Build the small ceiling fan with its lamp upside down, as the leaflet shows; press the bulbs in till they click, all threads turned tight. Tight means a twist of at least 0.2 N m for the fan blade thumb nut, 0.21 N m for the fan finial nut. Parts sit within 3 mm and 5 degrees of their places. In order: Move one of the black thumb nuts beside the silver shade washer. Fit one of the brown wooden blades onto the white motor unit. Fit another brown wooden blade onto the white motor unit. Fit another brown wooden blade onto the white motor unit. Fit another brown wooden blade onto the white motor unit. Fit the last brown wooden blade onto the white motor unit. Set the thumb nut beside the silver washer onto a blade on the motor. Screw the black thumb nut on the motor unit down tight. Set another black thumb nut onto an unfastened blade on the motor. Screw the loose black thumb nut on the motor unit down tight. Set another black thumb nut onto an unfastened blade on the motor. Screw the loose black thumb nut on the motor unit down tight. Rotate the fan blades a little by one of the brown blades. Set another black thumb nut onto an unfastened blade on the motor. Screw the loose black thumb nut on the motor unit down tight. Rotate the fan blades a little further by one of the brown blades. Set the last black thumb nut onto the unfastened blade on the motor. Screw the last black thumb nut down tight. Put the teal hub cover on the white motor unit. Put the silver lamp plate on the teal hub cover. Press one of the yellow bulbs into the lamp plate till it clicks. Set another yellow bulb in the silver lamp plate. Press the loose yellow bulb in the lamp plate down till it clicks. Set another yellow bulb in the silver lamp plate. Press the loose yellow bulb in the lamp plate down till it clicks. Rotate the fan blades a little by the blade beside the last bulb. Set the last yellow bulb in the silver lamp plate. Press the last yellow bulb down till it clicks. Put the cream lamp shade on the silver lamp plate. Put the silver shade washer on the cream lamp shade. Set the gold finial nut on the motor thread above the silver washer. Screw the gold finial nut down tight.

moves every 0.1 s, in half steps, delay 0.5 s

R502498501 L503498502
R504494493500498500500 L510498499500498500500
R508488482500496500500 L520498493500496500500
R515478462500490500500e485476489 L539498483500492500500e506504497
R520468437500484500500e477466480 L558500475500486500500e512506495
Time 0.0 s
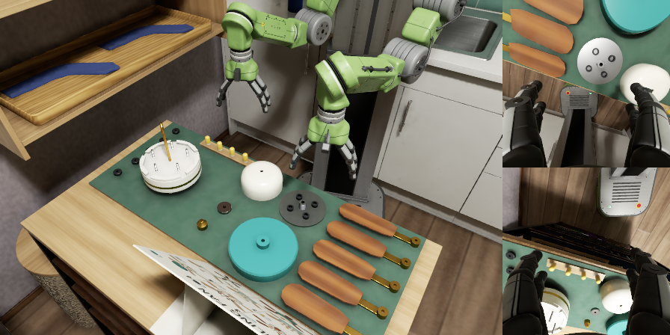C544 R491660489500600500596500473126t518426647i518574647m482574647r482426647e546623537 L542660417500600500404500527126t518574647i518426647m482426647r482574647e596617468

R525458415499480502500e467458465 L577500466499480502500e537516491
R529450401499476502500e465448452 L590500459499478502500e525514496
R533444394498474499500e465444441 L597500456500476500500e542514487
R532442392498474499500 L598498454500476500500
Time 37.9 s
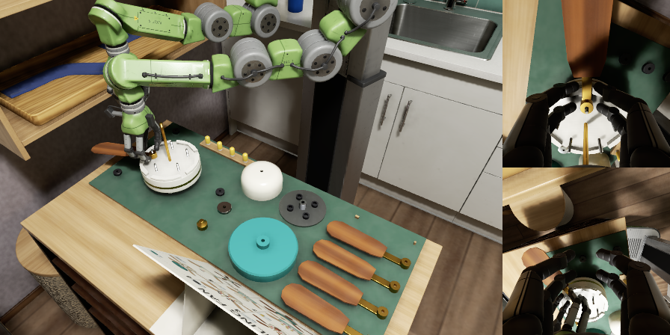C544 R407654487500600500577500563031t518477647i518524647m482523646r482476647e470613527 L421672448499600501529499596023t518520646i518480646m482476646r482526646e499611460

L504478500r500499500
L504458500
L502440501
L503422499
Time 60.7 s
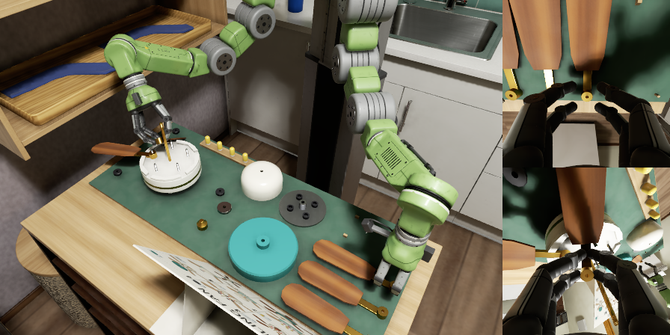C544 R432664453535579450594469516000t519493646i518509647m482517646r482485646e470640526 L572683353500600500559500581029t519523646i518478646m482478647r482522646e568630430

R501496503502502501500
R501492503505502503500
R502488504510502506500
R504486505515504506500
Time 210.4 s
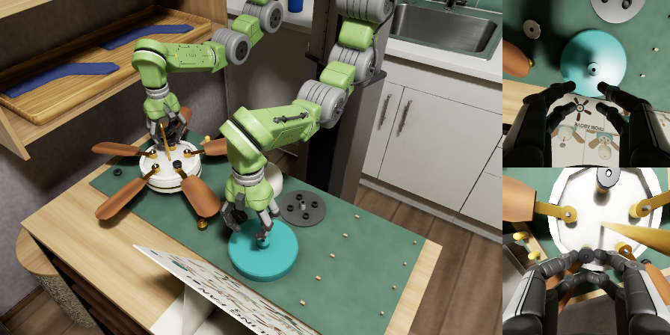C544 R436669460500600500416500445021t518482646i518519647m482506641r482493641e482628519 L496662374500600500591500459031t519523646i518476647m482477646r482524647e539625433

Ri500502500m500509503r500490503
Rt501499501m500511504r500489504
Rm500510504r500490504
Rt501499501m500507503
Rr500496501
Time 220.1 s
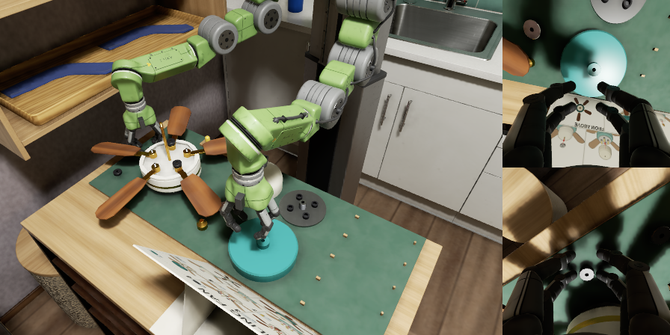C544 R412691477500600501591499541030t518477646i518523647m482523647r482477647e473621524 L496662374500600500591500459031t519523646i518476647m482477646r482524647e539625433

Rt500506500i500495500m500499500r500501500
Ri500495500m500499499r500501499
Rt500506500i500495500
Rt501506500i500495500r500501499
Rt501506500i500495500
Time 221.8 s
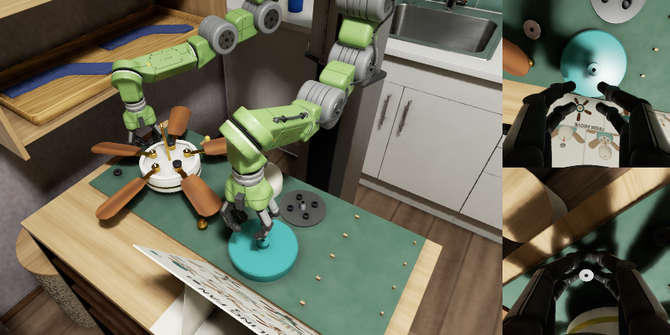C544 R412691477500600501591500540000t519495646i518507646m482518647r482482647e473621524 L496662374500600500591500459031t519523646i518476647m482477646r482524647e539625433

R502492501
R502484501
R502470501
R503456502t500502499i500497498
R504438500
R509428496500502500500
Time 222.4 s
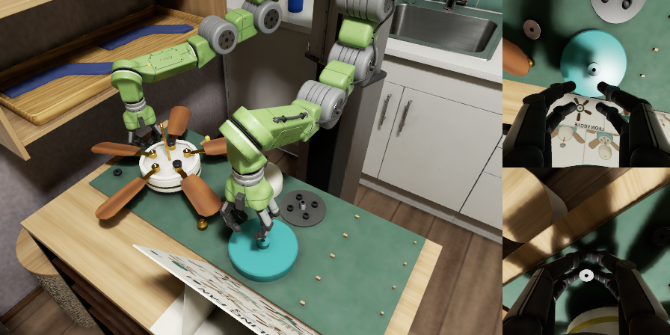C544 R412690477500600501591499540000t519494646i518507646m482518646r482482646e473621524 L496662374500600500591500459031t519523646i518476647m482477646r482524647e539625433

R522424490500508500500i500497499
R537424480500516500500
R556432467501522498500e517486487
R569444456501528498500e520498481
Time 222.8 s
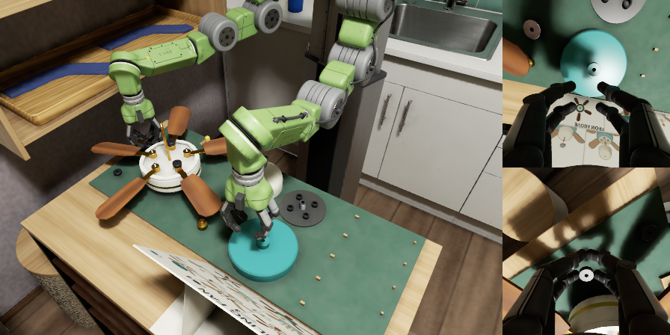C544 R413683477500600500591500540000t519494646i518507646m482518646r482482646e474619524 L496662374500600500591500459031t519523646i518476647m482477646r482524647e539625433

R580460449501534498500t500503499i500496498e525502480
R586470446501536498500e528500479
R588490447501536498500
R584506449501534498500i500496499
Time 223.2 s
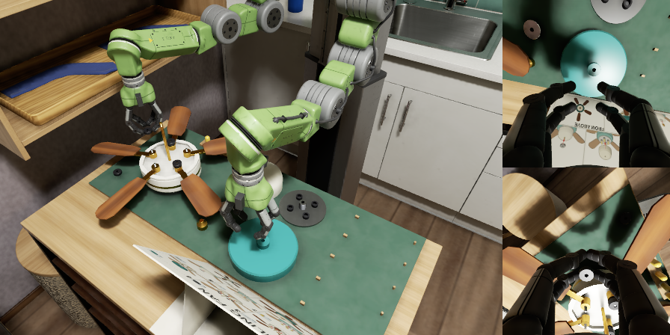C544 R418667473499600500594501533000t519494646i518508646m482518646r482482646e476613524 L496662374500600500591500459031t519523646i518476647m482477646r482524647e539625433

R570516457500530500500t500502499i500497499
R555522469498522499500
R536522481498514499500
R519516490498508499500
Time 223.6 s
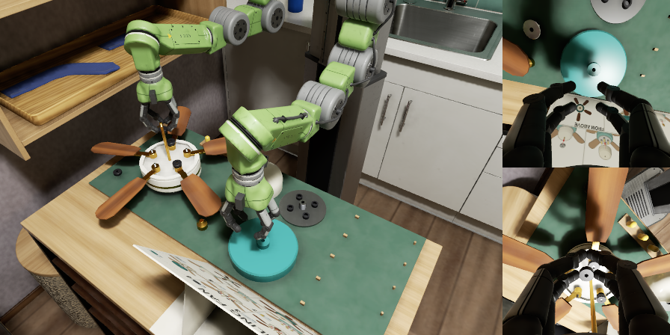C544 R435659462500600501600500509000t519495646i518508646m482518646r482482646e482613521 L496662374500600500591500459031t519523646i518476647m482477646r482524647e539625433

hold
Ri500496498
hold
hold
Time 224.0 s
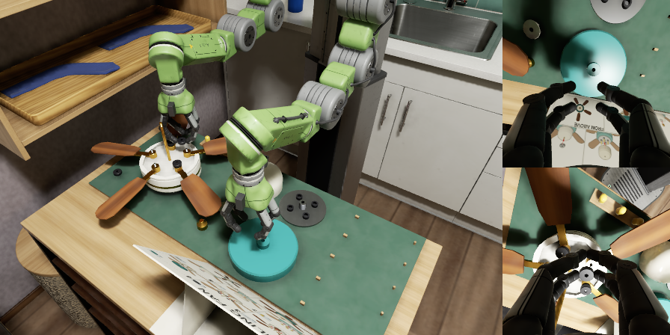C544 R449663453500600501599500489000t519495646i518508646m482518646r482482646e487617517 L496662374500600500591500459031t519523646i518476647m482477646r482524647e538625433

Ri500496499
hold
Ri500497499
R501502505
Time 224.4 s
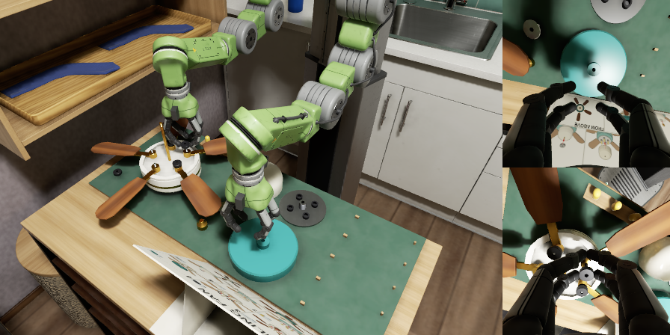C544 R451664452500600501599500486000t519495646i518507646m482518646r482482646e488619517 L496662374500600500591500459031t519523646i518476647m482477646r482524647e538625433

R500508507
R500512507
R501512505
R501508503e498496499
R501504503i500496498
R501500503500500500500
hold
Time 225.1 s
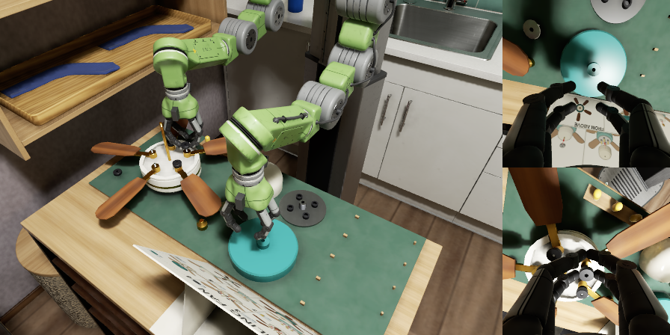C544 R451666452500600501599500487000t519495646i518508646m482518646r482482646e488620517 L496662374500600500591500459031t519523646i518476647m482477646r482524647e539625433

Ri500497499
hold
hold
R501504503
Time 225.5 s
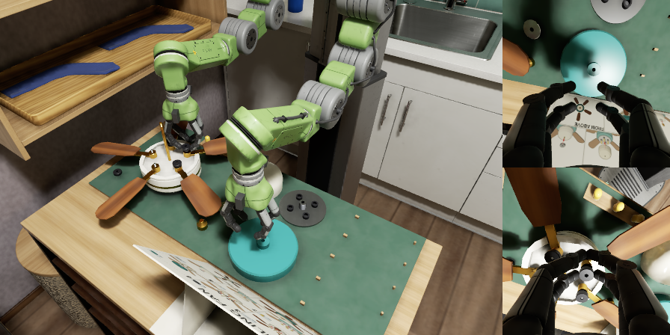C544 R451667453500600501599500487000t519495646i518507646m482518646r482482646e489620518 L496662374500600500591500459031t519523646i518476647m482477646r482524647e539625433

R502508504500510500500
R508506502500546500500
R513500498500580500500
R515500495500596500500i500496498
R513500494500600500500
R512500491500600500500i500496499
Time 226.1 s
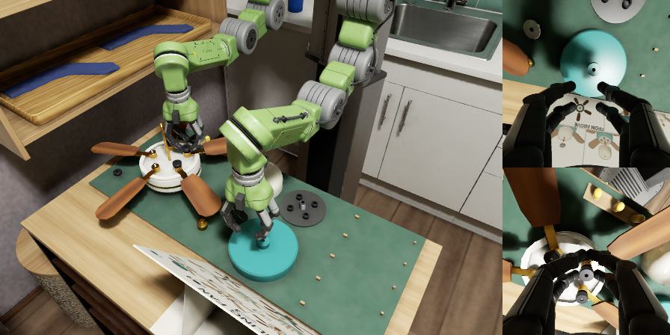C544 R451668453501600501599500486000t519494646i518508646m482518646r482482646e489620518 L496662374500600500591500459031t519523646i518476647m482477646r482524647e539625433

R509500489500600500500
R507500488500600500500i500497499
R502498488500600500500
R501498487500600500500e493504484
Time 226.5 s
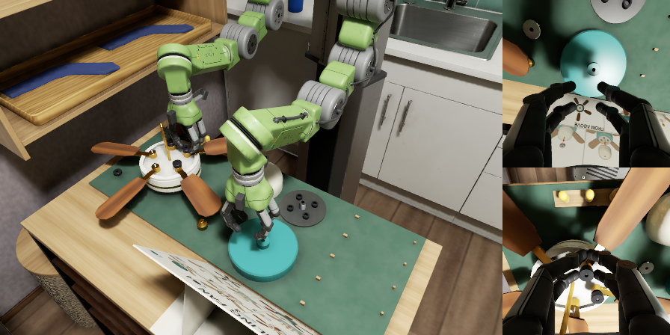C544 R453669451501600501575500433000t519494646i518507646m482518646r482482646e489624517 L496662374500600500591500459031t519523646i518476647m482477646r482524647e539625433

R498500487500600500500e496498486
R495500488500600500500e494498487
R494498490500590500500t500502499e494500487
R496498495497554501500t500496500i500502499m500498499r500503499
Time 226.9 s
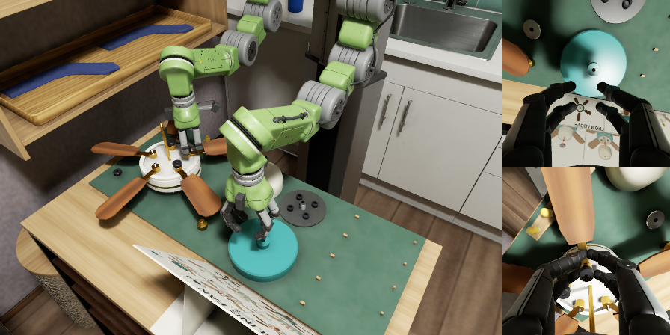C544 R455669448501600500510500400000t519494646i518507646m482518646r482482646e489628514 L496662374500600500591500459031t519523646i518476647m482477646r482524647e539625433

R500498500497520501500t500488501i500511500m500503500r500498500
R501498503t500483501i500516501m500506501r500495501
Rr500495500
R501498503500498500500
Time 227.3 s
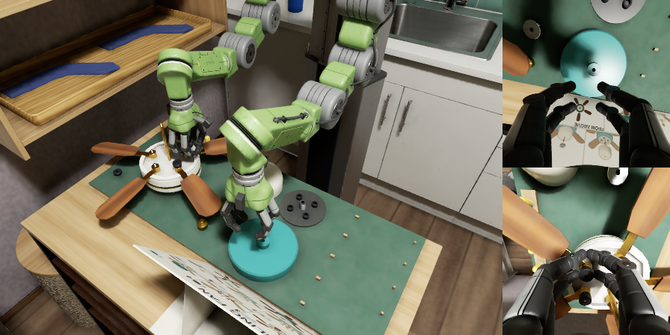C544 R454669446501600500447501415000t519494646i518507646m482518646r482481646e487628511 L496662374500600500591500459031t519523646i518476647m482477646r482524647e539625433

hold
hold
hold
hold
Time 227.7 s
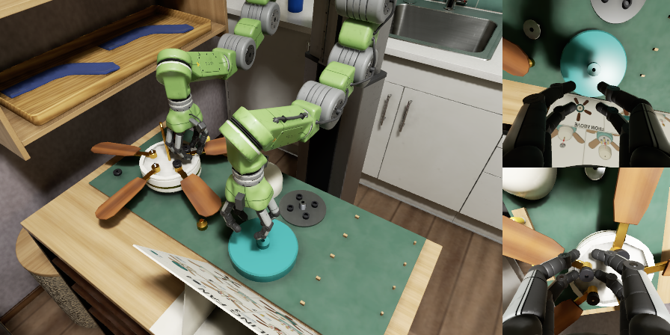C544 R453669445501600500428500431022t519481647i518519646m482522647r482478647e487629511 L496662374500600500591500459031t519523646i518476647m482477646r482524647e539625433

R504500509500452500500
R507502516500402500500
R507502520500384500500
R504502521500382500500
R500502521500382500500
R495502520500382500500
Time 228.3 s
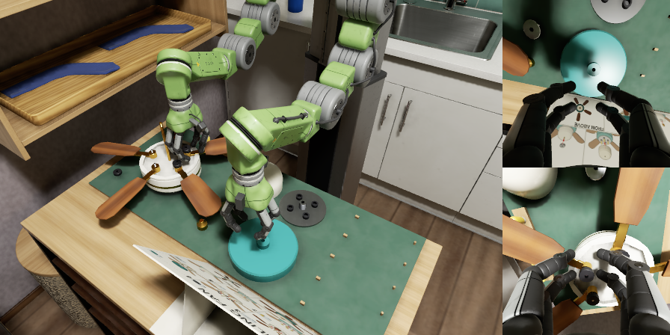C544 R453669445501600500428500430031t519477647i518524647m482524647r482476646e487629511 L496662374500600500591500459031t519523646i518476647m482477646r482524647e539625433

R492500518500382500500e501476514 Le498502499
R490500517500384500500t500504500i500497500m500496500r500502501
R488498514500384500500t500506500i500494500m500494500r500505501
R487500511500390500500t500506500r500505500
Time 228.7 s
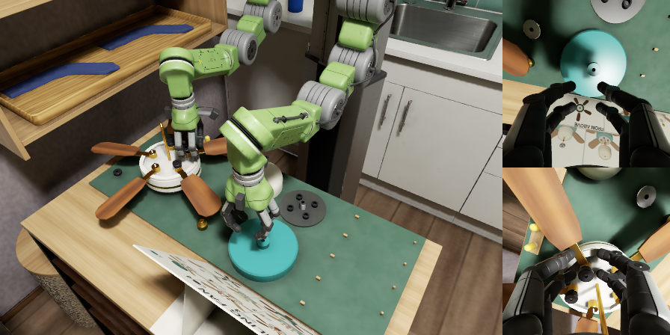C544 R455669448501600500499500400031t519477647i518524647m482524647r482476646e489626514 L496662374500600500591500459031t519523646i518476647m482477646r482524647e539625433

R490498506500426500500t500504500i500495500m500495500r500506500
R497498505500474500500t500504499i500494498m500493498r500507498
R506498501500538500500t500511495i500485493m500483493r500517493
R513498498500590500500t500500499i500499500m500497499r500504499
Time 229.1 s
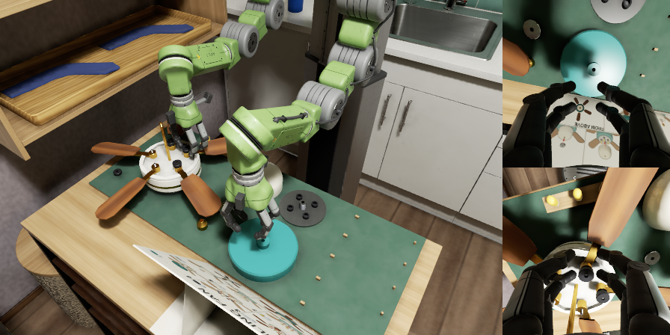C544 R453670451501600500576500435030t519477647i518523647m482523647r482476647e489622518 L496662374500600500591500459031t519523646i518476647m482477646r482524647e538625433

R515498495499614502500t500497501i500504502m500497499r500504499e502518492
R515498490499618502500m500496499r500505499e501514489
R511498488500618500500m500495499r500506499
R508498486500620500500m500495499r500506499
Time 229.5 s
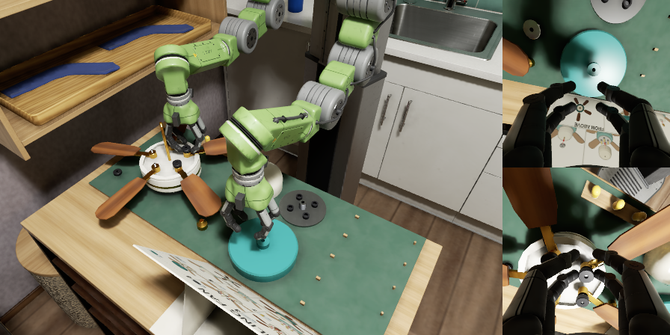C544 R451670452501600501599499484016t519484647i518516647m482519647r482480647e489619518 L496662374500600500591500459031t519523646i518476647m482477646r482524647e538625433

R503498486500620500500m500495499r500506499
R500498484500618500500m500494498r500507498
R496500486500616500500
R495498488500610500500t500497500i500503500m500497498r500504498
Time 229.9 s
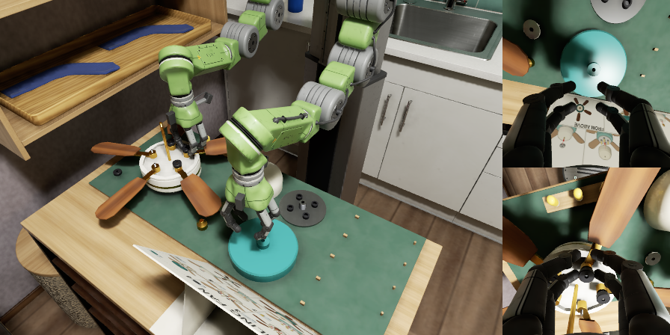C544 R454670451500600500561500421014t519485646i518515646m482518647r482481647e490623517 L496662374500600500591500459031t519523646i518476647m482477646r482524647e538626433

R495498493500574500500t500492500i500508500m500502499r500498498
R498498499497524501500m500503498r500497498
R504498509497460501500m500504499r500497498
R509498517500410500500m500504500r500497499e507482516 Le498502499
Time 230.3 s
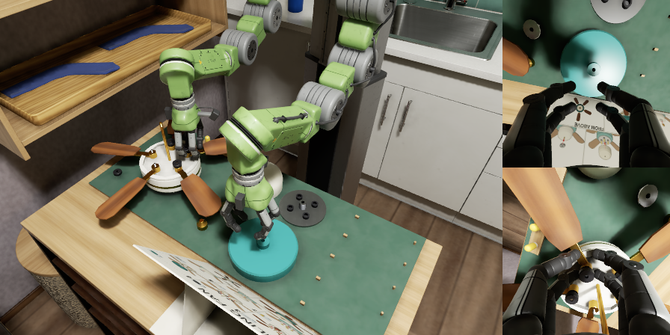C544 R454670448500600501488501401016t519484646i518516647m482518647r482482647e488627513 L496662374500600500591500459031t519523646i518476647m482477646r482524647e538626433

R507500520500386500500m500503501r500497501
R504500521500382500500
R500500521500384500500
R496498519500382500500
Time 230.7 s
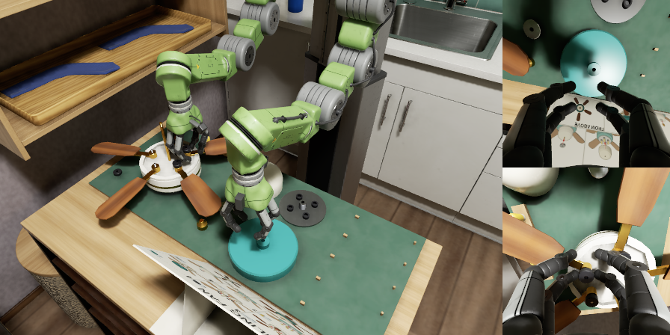C544 R453670445501600500431501428028t519478646i518522647m482520646r482480646e487630510 L496662374500600500591500459031t519523646i518476647m482477646r482524647e538626433

R492500518500382500500
R490500517500382500500t500502500i500497500m500498500r500502500
R488498514501382498500t500504500i500495500m500496500r500504500
R485498510500390500500t500504500m500496500r500504500
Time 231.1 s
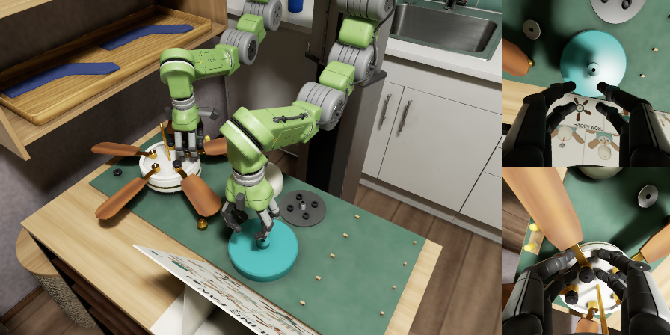C544 R455670448500600500499500400031t519476646i518524647m482523646r482476646e489627514 L496662374500600500591500459031t519523646i518476647m482477646r482524647e538626433

R490498506500428500500t500504500i500495500m500496500r500504500
R498498503500476500500t500504500i500496500m500496500r500504500
R506498501500538500500t500502499i500496499m500496499r500504499
R513498498500590500500t500510496i500484493m500483493r500517493e504506498 Le498502499
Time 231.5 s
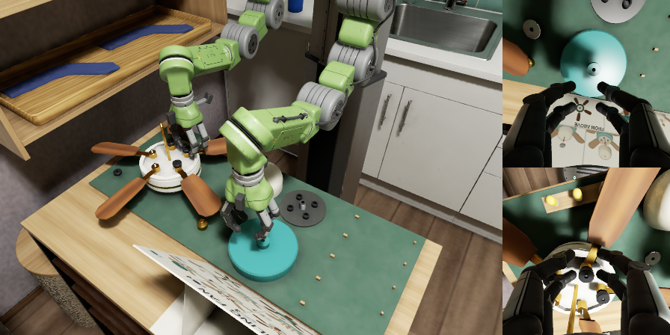C544 R453670451500600500576500435031t519477646i518524647m482523646r482476646e490623518 L496662374500600500591500459031t519523646i518476647m482477646r482524647e538626433

R516500493500614500500t500520490i500471484m500469484r500531484e503510495
R515498490500618500500t500525486i500465477m500460475r500540476e501516489 Le500494500
R511496488500618500500t500517490i500476485m500462477r500538477e497518485
R508496486500618500500t500510494i500486492m500469484r500531484
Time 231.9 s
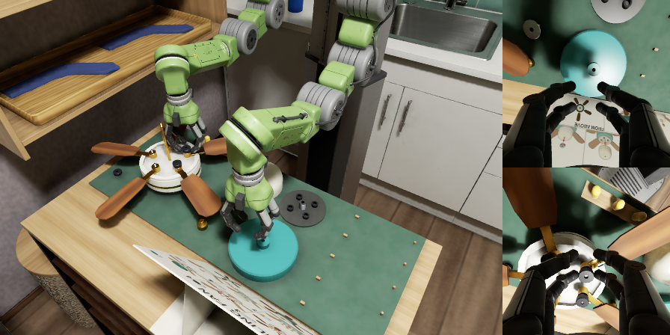C544 R451670452501600500599500483019t519482646i518518647m482520647r482480647e489620518 L496662374500600500591500459031t519523646i518476647m482477646r482524647e538626433

R503496486499618502500t500504498i500495498m500478491r500522491
R500496484499618502500t500497501i500504502m500487496r500513496
R496496486500618500500t500490503i500513505m500497499r500503499
R494498487500610500500t500490503i500514505m500498499r500502499
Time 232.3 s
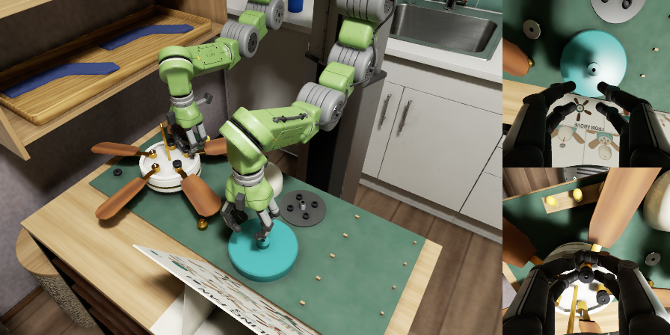C544 R454670451501600500561500421000t519492642i518502640m482517645r482483645e489623517 L496662374500600500591500459031t519523646i518476647m482477646r482524647e538626433

R495498493500574500500t500491502i500512504m500500499r500500499
R500498500500526500500t500493501i500510502m500503500r500498500
R504500509500462500500t500494502i500509502m500506501r500496501
R509498517498410499500t500496501i500507501r500496501e509484517 Le498502499
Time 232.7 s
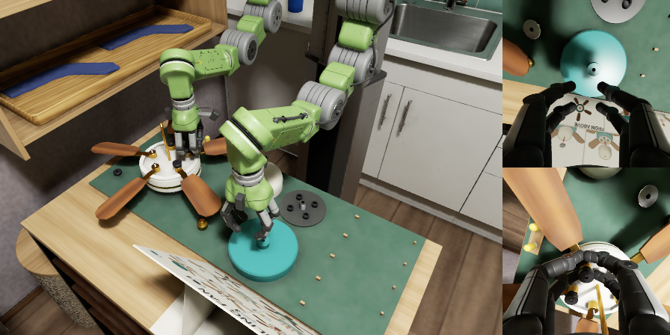C544 R454670447500600500477500403000t519491642i518503640m482517646r482482646e488627513 L496662374500600500591500459031t519523646i518476647m482477646r482524647e538625433

R509498521498386499500
R504498521499382502500
R500502521500382500500i500499500
R494500519500382500500i500499500
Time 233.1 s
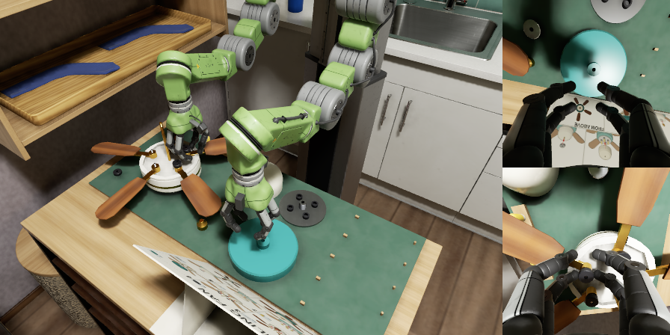C544 R453670445501600501430501428022t519479645i518518646m482519646r482480646e487629510 L496662374500600500591500459031t519523646i518476647m482477646r482524647e538626433

R492500518500382500500t500501500
R490498517500382500500t500502500i500497500m500497500r500503500
R488498514500382500500t500504500i500495500m500495500r500506500
R485498510500390500500t500504500i500495500m500495500
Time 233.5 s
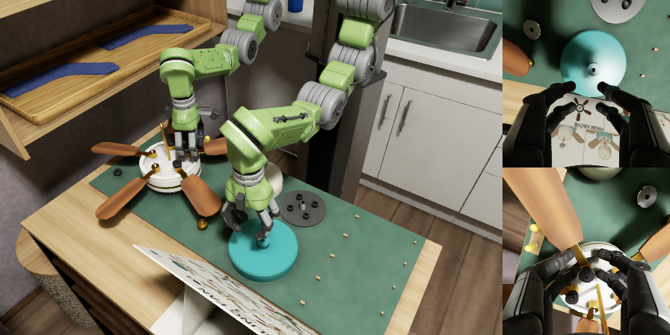C544 R455670448500600500499500400033t519476646i518525647m482524647r482477647e489626515 L496662374500600500591500459031t519523646i518476647m482477646r482524647e538626433

R490498506500428500500t500504500i500495500m500495500r500505500
R498498503500476500500t500504500i500496500m500499500r500501499
R506498501500538500500t500502499i500496499m500495498r500506498e501496498 Le498502499
R513500498500590500500t500511496i500483493m500481492r500520492
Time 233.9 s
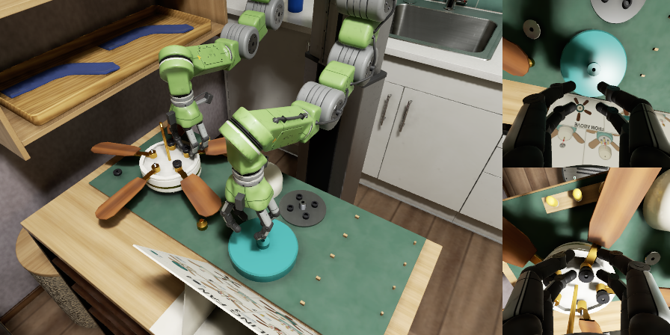C544 R453670451500600500569500427032t519476646i518524647m482524647r482476647e490623518 L496662374500600500591500459031t519523646i518476647m482477646r482524647e538626433

R517500494500614500500t500520490i500470484m500467483r500534483
R515498490500618500500t500525486i500465477m500458475r500542474
R511498488500618500500t500516491i500478485m500462477r500539476
R508498486500618500500t500509495i500487492m500469484r500532483
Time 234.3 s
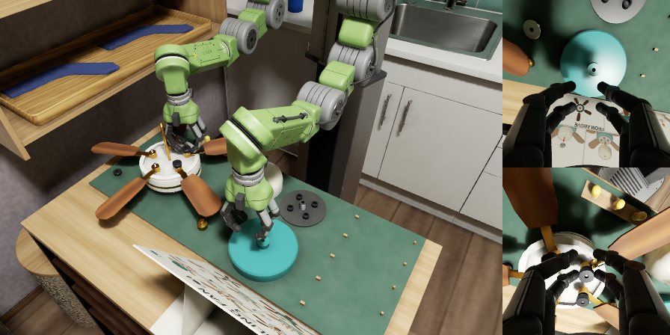C544 R451670452500600500599500483020t519481646i518517647m482520647r482480647e489620518 L496662374500600500591500459031t519523646i518476647m482477646r482524647e538626433

R504498484500618500500t500502498i500496498m500478490r500523489
R502496485500618500500t500495501i500506502m500488495r500514495e491512479
R496496486500618500500t500489504i500515506m500497500r500504499e492506482
R494498487500610500500t500491503m500497499
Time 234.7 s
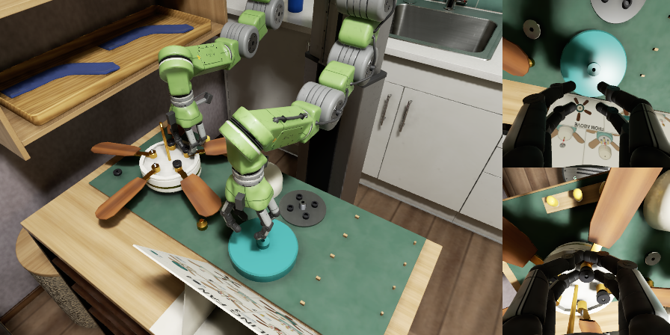C544 R454670451500600500560500420000t519492642i518502640m482517646r482483646e489624517 L496662374500600500591500459031t519523646i518476647m482477646r482524647e538626433

R495498493499574502500t500493502i500511504m500498499r500502499
R498498499499534502500t500494501i500509502m500502500r500498500
Rt500494501i500509501m500505500r500495500
Rm500505501r500495500
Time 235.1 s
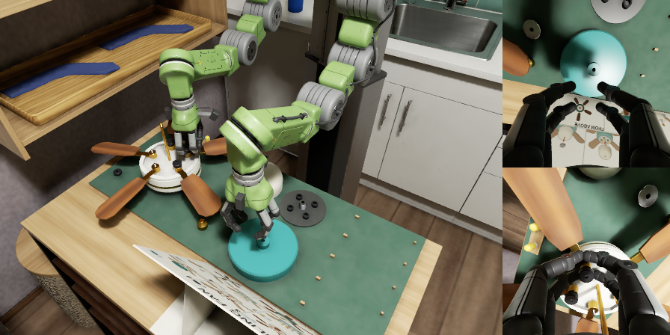C544 R454670447501600501477501403000t519490642i518503640m482517646r482482646e488627513 L496662374500600500591500459031t519523646i518476647m482477646r482524647e538626433

Rm500504500
hold
R502500504500492500500t500501500i500499500m500501500
R505500507500452500500i500499500
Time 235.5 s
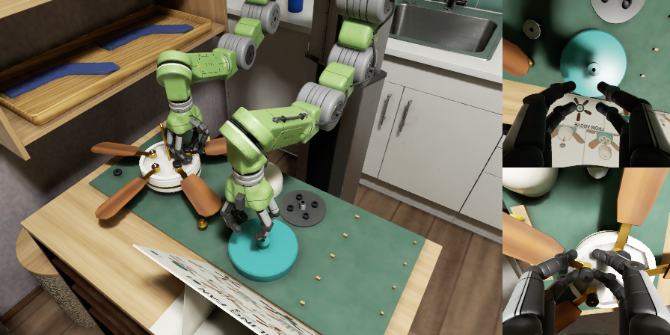C544 R453670445500600500429500430022t519479646i518518646m482519646r482481647e487629511 L496662374500600500591500459031t519523646i518476647m482477646r482524647e538626433

R508498514500408500500
R507496520498386499500
R504498521498382499500
R500500521500382500500
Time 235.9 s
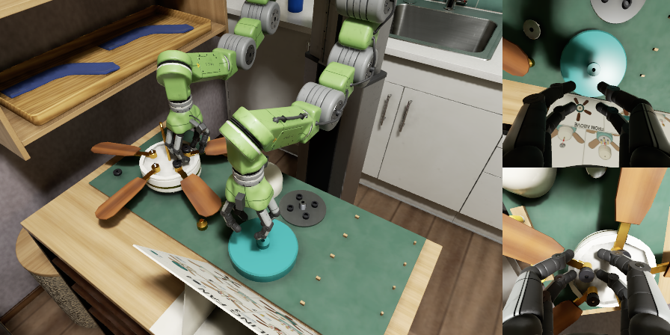C544 R453670445500600500428500430033t519475646i518525647m482524646r482476647e487629511 L496662374500600500591500459031t519523646i518476647m482477646r482524647e538626433

R495500520500382500500
R492498518500382500500
R489498515500382500500t500502500i500497500m500497500r500503500
R488498514500382500500t500504500i500495500m500495500r500505500
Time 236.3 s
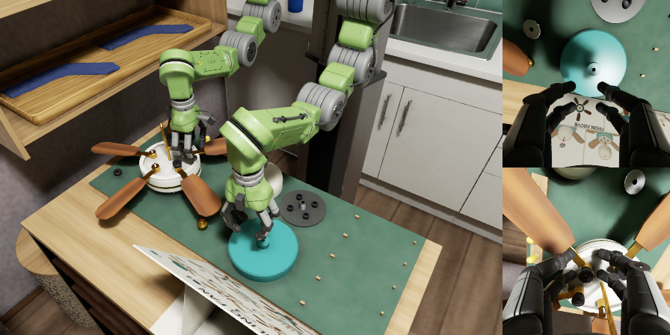C544 R454670447500600500477500403031t519476646i518524647m482524647r482476647e489627513 L496662374500600500591500459031t519523646i518476647m482477646r482524647e538626433

R487498511500390500500i500495500m500495500r500505500
R489500507500428500500t500504500i500495500m500495500r500505500e497474501 Le498502499
R498500503500476500500t500504500i500496500m500496500r500504500
R507498500500538500500t500499500i500499499m500498499r500502499
